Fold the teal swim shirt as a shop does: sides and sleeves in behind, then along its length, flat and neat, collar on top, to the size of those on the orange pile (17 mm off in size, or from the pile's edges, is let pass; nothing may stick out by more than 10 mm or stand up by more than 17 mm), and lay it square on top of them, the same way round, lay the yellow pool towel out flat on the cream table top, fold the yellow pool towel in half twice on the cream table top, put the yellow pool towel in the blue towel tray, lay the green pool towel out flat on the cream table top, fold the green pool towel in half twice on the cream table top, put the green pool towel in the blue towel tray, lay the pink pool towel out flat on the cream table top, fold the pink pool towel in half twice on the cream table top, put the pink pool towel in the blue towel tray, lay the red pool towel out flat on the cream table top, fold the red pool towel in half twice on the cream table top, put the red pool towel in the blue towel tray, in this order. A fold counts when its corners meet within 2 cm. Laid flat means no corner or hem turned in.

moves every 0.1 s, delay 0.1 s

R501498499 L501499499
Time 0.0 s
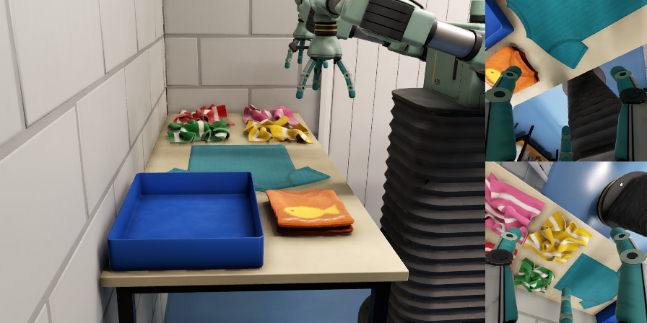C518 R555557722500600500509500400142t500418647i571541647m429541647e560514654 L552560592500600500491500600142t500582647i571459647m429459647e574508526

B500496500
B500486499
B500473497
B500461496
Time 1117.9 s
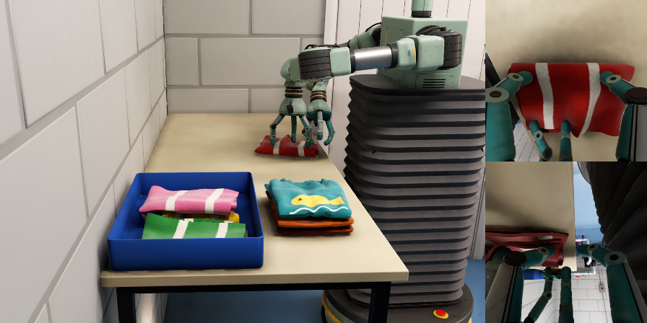C518 R565617673496574433583465456040t500472647i524514647m476514647e570562781 L538616662497599485405493470116t500566647i557467646m443466647e549543602

L485499503
L486499503
L487499503m498504500
R502501499t500497501 L489499502m497506500
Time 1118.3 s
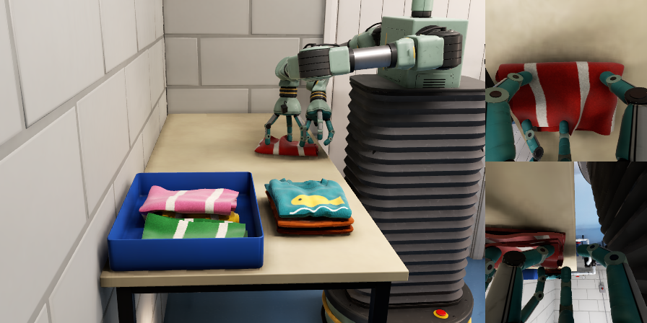C518 R565617673496574433583465457041t500471647i524514647m476514647e570561781 L534615663497599485405493470116t500566647i557467646m445464647e549542604

hold
Rt500498501 L497499500m498504500
hold
Lm498505500
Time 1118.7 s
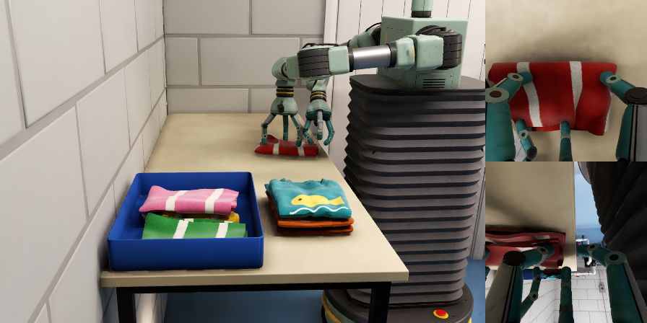C518 R565617673496574433583465456041t500471647i524514647m476514647e570561781 L532615664497599485405493470116t500566647i557467646m443466646e548542605

R502500499
hold
R502501499t500498501
Rt500499500 L501498499
R502501499 L501496499m500503500
L500492499
L498489498
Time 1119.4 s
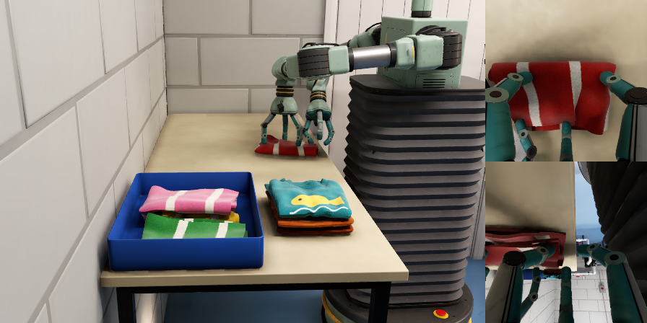C518 R564617673496574433583465456040t500471647i524514647m476514647e570561781 L531615664497599485405493470116t500566647i557467646m442468646e548542605

L495487498
Rt500499501 L490488497
L486491498m501500500
L484496499m501498500
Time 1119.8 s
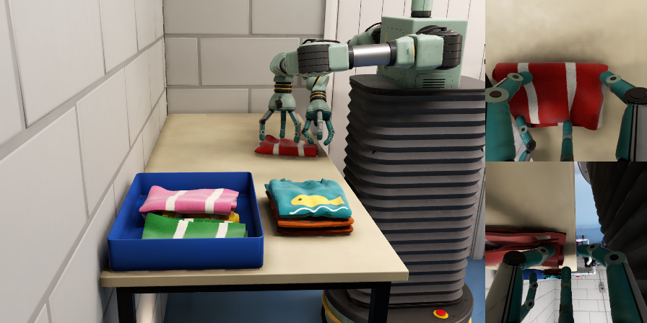C518 R564617673496574433583465456040t500472647i524514647m476514647e570562781 L529611663497599485405492470116t500566647i557467646m442470646e548539605

L485501500m501497500
L487506500
L490509500
L493510500
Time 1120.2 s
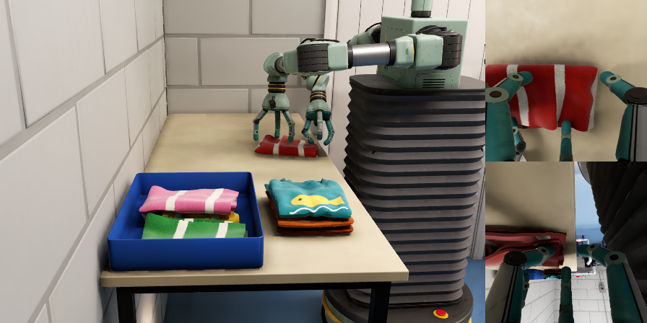C518 R564617673496574433583465456040t500472647i524514647m476514647e570562781 L524612663497599485405493470116t500566647i557467646m443467646e548539607

L496509500
L497507500
L496504501
L494502502
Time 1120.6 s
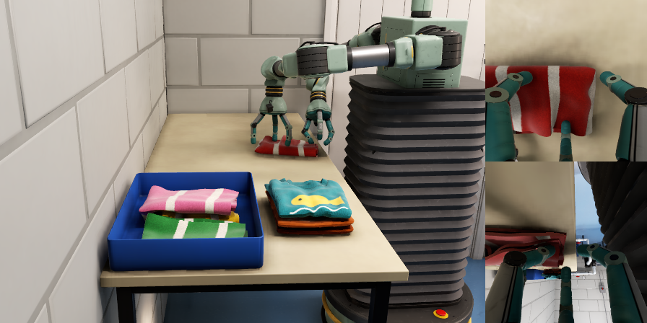C518 R564617673496574433583465456040t500472647i524514647m476514647e570562781 L522615664497599485405493470116t500566647i557467646m443467646e548541608

L492500503
L491500503
L489499503m499502501
L489499503
